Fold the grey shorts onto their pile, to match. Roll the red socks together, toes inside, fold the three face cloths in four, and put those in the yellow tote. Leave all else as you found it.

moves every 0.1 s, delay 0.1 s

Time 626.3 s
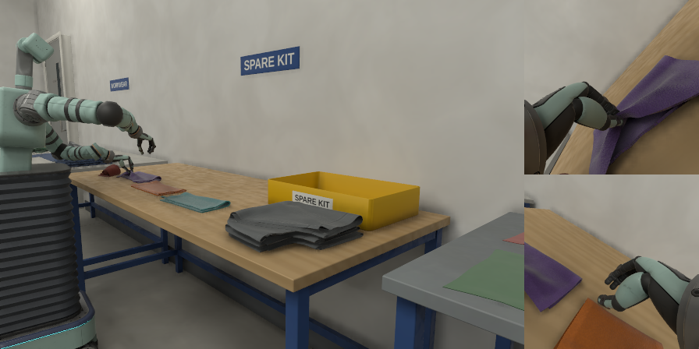C509 R358541701487593534574487566021t513523604i518556605m504556605e360495597 L322570750536588530431547445000t512470605i516458605m505459607e224546760

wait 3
L500497501500500499500e502496504
L501495502500501499500
L502493503501502499500
L503493504501503499500
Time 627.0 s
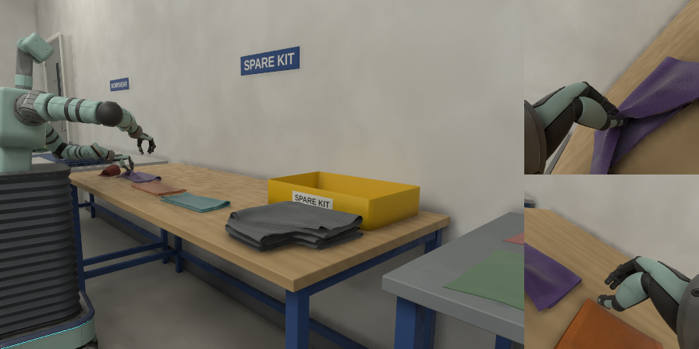C509 R358541701487593534574487566021t513523604i518556605m504556605e360495597 L322569751537588530431548445000t512470605i516457605m505459607e224544761

L504493505501503499500
L504494505501503499500
L504496505500503499500
L504498506500503499500
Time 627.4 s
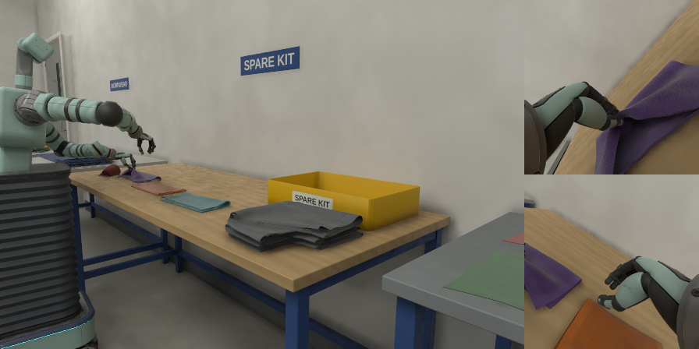C509 R358541701487593534574487566021t513523604i518556605m504556605e360495597 L324567753540587529430549449000t513470605i516457606m505459607e224541764

L504498506501503499500
L505498505500503499500
L505499506500503500500
L505500506500503500500
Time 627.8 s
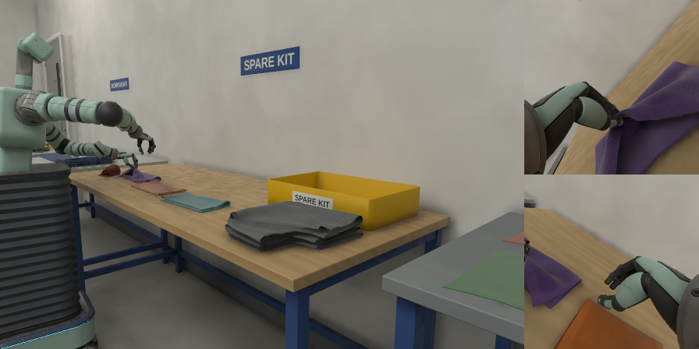C509 R358541701487593534574487566021t513523604i518556605m504556605e360495597 L327567755542586528428550452000t513470605i516457606m505459607e225539766

L504500504500503500500
L503500503500502500500
hold
L500499500
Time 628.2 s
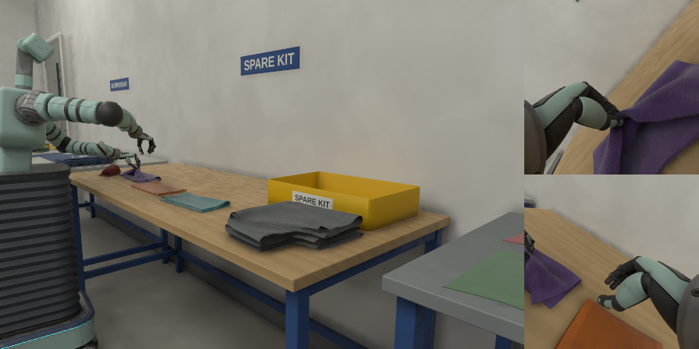C509 R358541701487593534574487566021t513523604i518556605m504556605e360495597 L329567758543587526426550455000t513470605i516457606m505459607e225537768

hold
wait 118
L497499498
L495500496500499500500
L494501495499498501500e500502499
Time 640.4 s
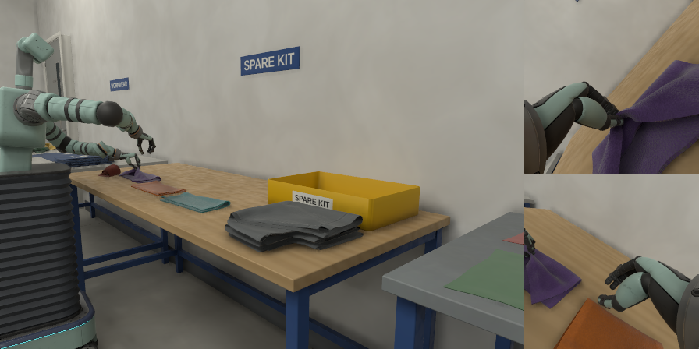C509 R358541701487593534574487566021t513523604i518556605m504556605e360495597 L329568757543587526426550455000t513470605i516457606m505459607e225537768

L493501493499498501500e501502498
L493502493500498501500
L492503492499498502500
L492503492499498502500
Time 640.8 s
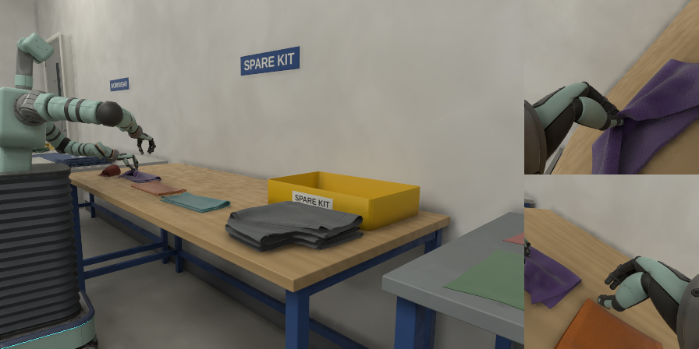C509 R358540701487593534574487566021t513523604i518556605m504556605e360495597 L326569755541587526427549453000t513470605i516457606m505459607e224538767

L493503493499497502500
L493503494499497502500
L493504493499498501500
L493504493499498501500
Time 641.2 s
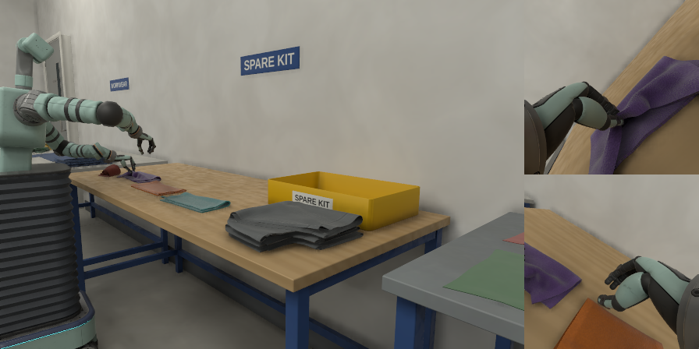C509 R358541701487593534574487566021t513523604i518556605m504556605e360495597 L323571752537589526427545449000t513470605i516457606m505459607e224541764

L493504494499498502500
L493505493498498503500
L493505493498498503500
L493505494498498502500
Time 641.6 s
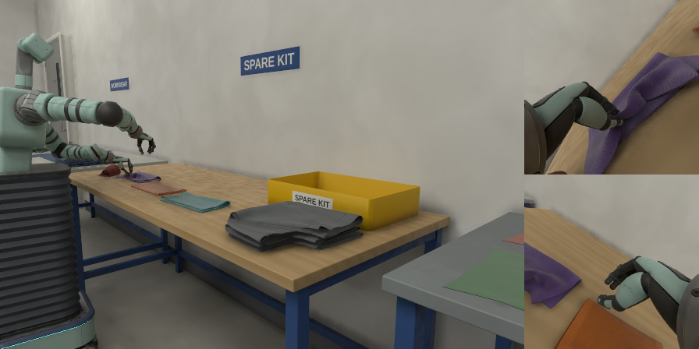C509 R358541701487593534574487566021t513523604i518556605m504556605e360495597 L320574749533591525427542446000t513470605i516457606m505459607e223544761

L493505495498499502500
L495504495e500500500
L496502496499500501500
L497500498499499501500
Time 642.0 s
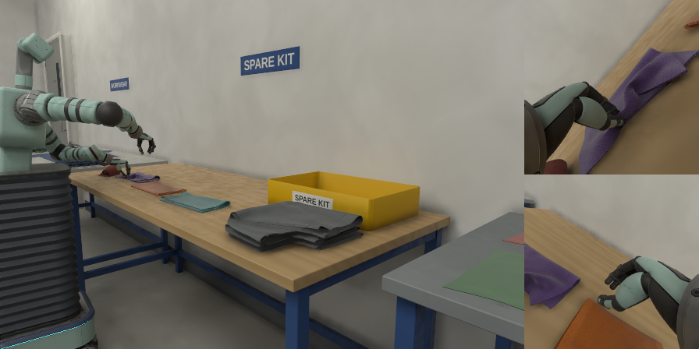C509 R358541701487593534574487566021t513523604i518556605m504556605e360495597 L318576747530592524427539443000t513470605i516458605m505459607e222546760

hold
hold
hold
R494503502501498498500t500493500i500507500m500506500
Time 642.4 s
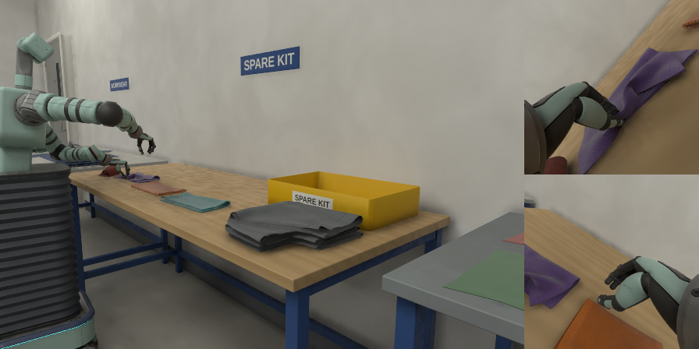C509 R358541701487593534574487566021t513523604i518556605m504556605e360495597 L317577746529593523427537442000t513470605i516458605m505459607e222546760

R489508504501495496500t500490500i500510500m500510500
R485513506502492494500
R481517509503489493500
R480518510503488492500
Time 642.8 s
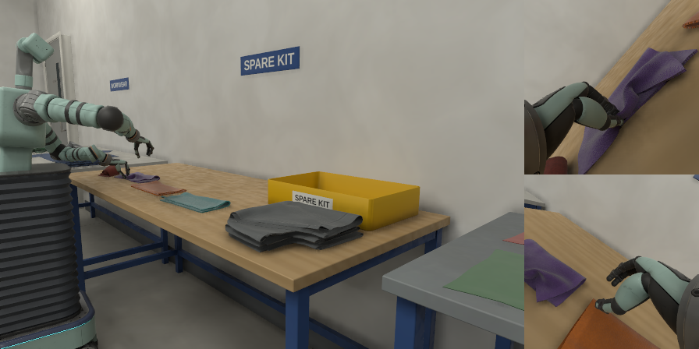C509 R355544702489593535569481570037t513515604i518564605m504564605e359500598 L317577746529593523427537442000t513470605i516458605m505459607e222546760

R481518510503488492500
R482518510503489492500
R483518509503489492500
R484517510503488491500
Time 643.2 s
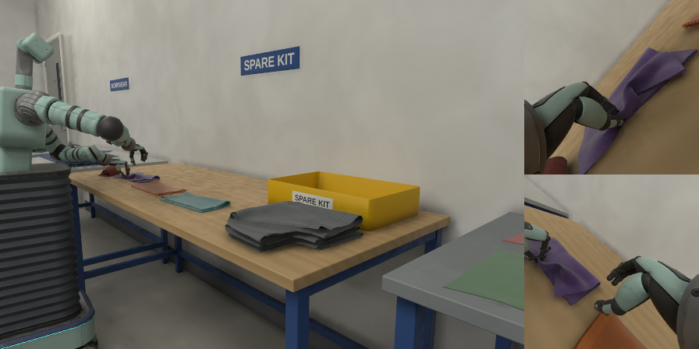C509 R346554708495592538550470581040t513513604i518566605m504566605e358509601 L317577746529593523427537442000t513470605i516458605m505459607e222546760

R485517510503488491500e497514509
R485517510503489492500e497513509
R487517510503489492500
R487517511504489493500
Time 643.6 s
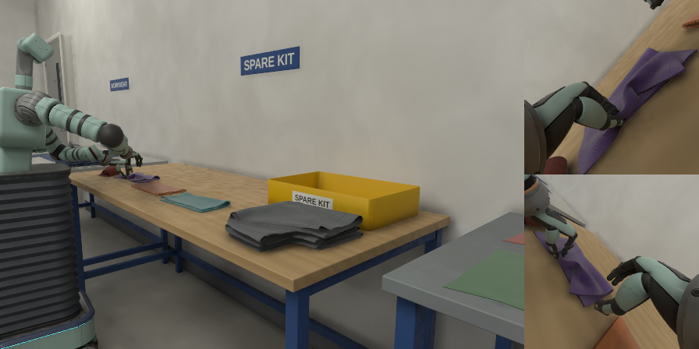C509 R340562713499591541530461587040t513513604i518566605m504566605e356516605 L317577746529593523427537442000t513470605i516458605m505459607e222546760

R488517512504490493500
R489516511505491493500
R491515510505492494500
R494513508504494496500
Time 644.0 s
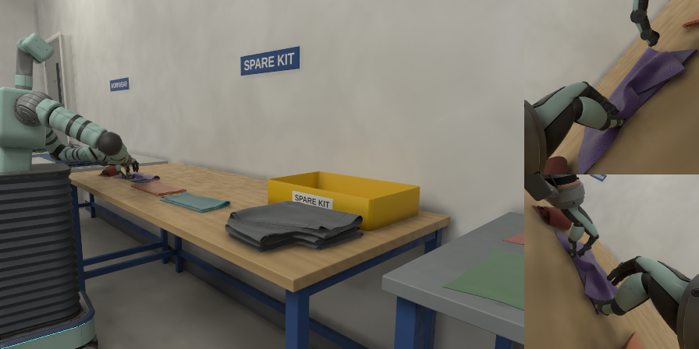C509 R335570718503588547513453587040t513513604i518566605m504566605e353523608 L317577746529593523427537442000t513470605i516458605m505459607e222546760

R496511506502495497500
R498509505
R499506505
R500502505
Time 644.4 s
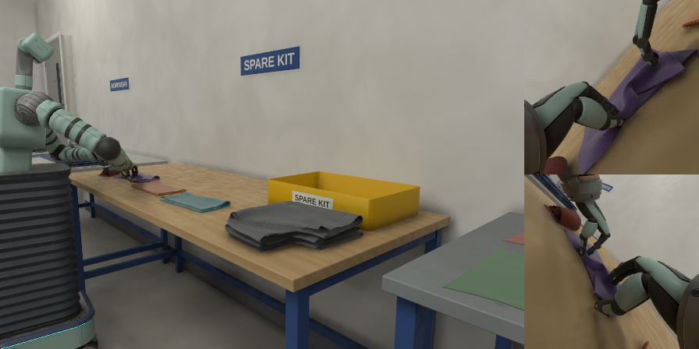C509 R334575721503587550506450587040t513513604i518566605m504566605e350528610 L317577746529593523427537442000t513470605i516458605m505459607e222546760

R499500506
R499499508
R500498508
R500497507
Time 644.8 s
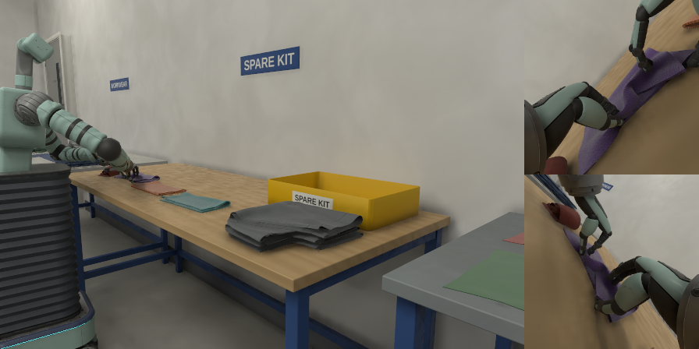C509 R334576724503587550506450587040t513513604i518566605m504566605e350529613 L317577746529593523427537442000t513470606i516458605m505459607e222546760

R500498506
R499497505
R499496504
R499496504501500500500
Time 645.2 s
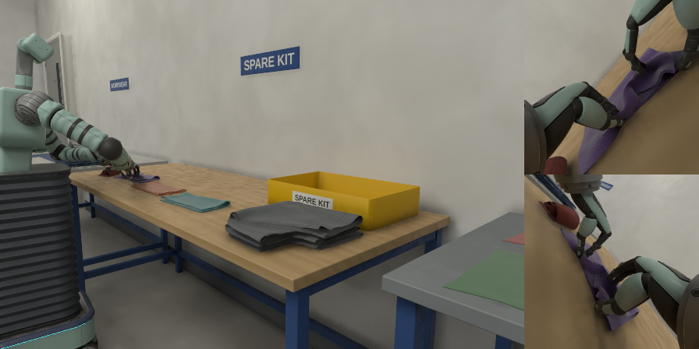C509 R334575727503587550506450587040t513513604i518566605m504566605e350529616 L317577746529593523427537442000t513470605i516458605m505459607e222546760

R499496505
R500496505
R500496504
R500496503
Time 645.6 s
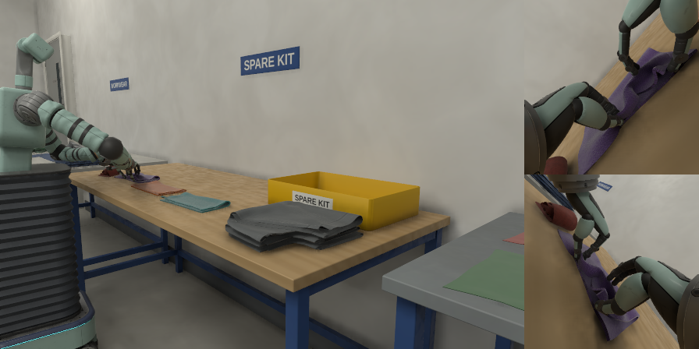C509 R334574729503586550506450586040t513513604i518566605m504566605e350529618 L317577746529593523427537442000t513470605i516458605m505459607e222546760

hold
hold
R499498500
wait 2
R499500501493500500500t500503500i500498500m500498500
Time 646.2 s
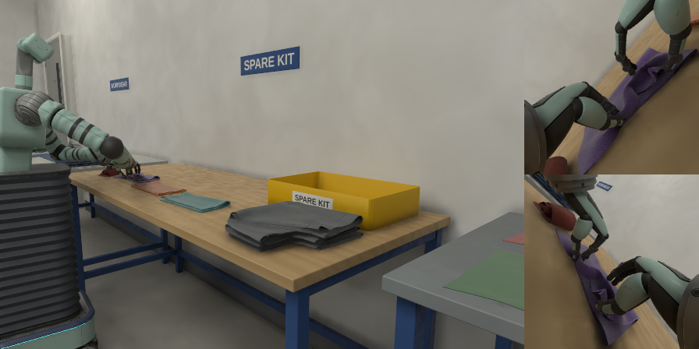C509 R334574730503586550506450586040t513513604i518566605m504566605e350528619 L317577746529593523427537442000t513470606i516458605m505459607e222546760

R499501502487500501500t500505500i500495500m500495500
R500501501485500501500t500505500e514460527
R500501499486500501500t500504500i500496500m500495500
R500500497490500500500t500504500i500496500m500495500
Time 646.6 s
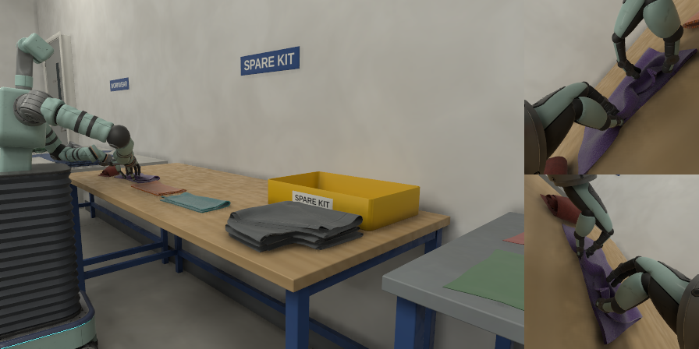C509 R334575730502594535506465594032t513517604i518561605m504562605e354518627 L317577746529593523427537442000t513470606i516458605m505459607e222546760

R499499496495500500500
R499498496499500500500t500504500i500496500m500495500
R500498496501500500500t500504500i500496500m499495500
R499499495503500500500t500504500
